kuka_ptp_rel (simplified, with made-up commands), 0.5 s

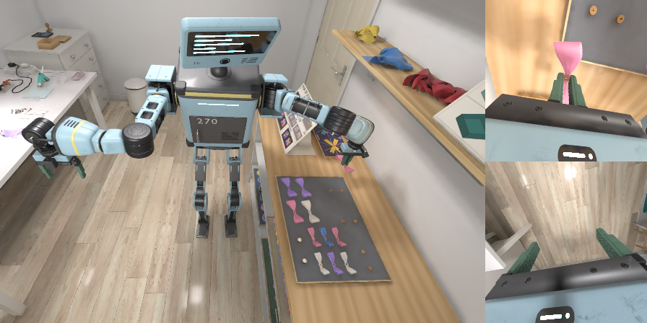R joints 108 -2 85 98 91 95 84, 376 -580 227, 0 0 -100, 0 100 0, 110. L joints 123 34 112 101 -97 -59 49, 153 679 103, 0 -1 -100, -1 -100 1, 11. Torso joints 460. Base. Camera 1056 5 969, -72 10 -69, 6 100 8

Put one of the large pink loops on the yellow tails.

R: PTP_REL {A1 0.09, A2 -0.02, A3 -0.06, A4 0.07, A5 -0.04, A6 0.05, A7 -0.05}
L: PTP_REL {A1 -0.60, A2 14.96, A3 -4.71, A4 -4.66, A5 0.36, A6 -3.39, A7 -15.25}
L: GRIP(0.3)
